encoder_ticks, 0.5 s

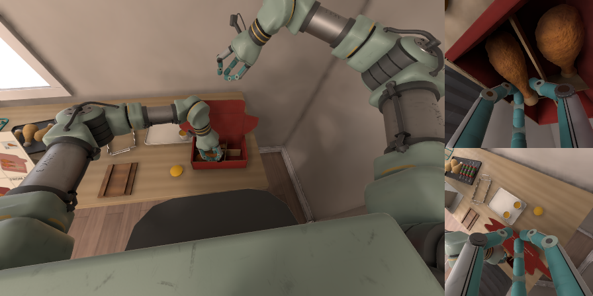R joints 94 36 -80 89 -105 80 -60, 611 -91 329, 28 50 -82, 8 -86 -50, 11, tips 0 -21 147, 9 5 147, -8 5 147. L joints 77 16 -97 91 -112 84 41, 435 -22 60, -21 -21 -95, 97 -16 -18, 11, tips 0 27 147, 6 -5 146, -5 -3 145. Torso joints 459. Base. Head -8 56. Camera 98 -11 632, 55 -7 -83, -13 -99 0
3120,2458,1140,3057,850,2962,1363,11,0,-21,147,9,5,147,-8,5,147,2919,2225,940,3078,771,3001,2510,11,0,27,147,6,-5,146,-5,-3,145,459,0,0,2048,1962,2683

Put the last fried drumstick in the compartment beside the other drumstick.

3120,2457,1140,3056,850,2962,1363,10,0,-20,147,9,5,147,-8,5,147,2914,2223,937,3073,768,2996,2510,0,0,12,141,-9,6,135,9,5,135,459,0,0,2048,1964,2682
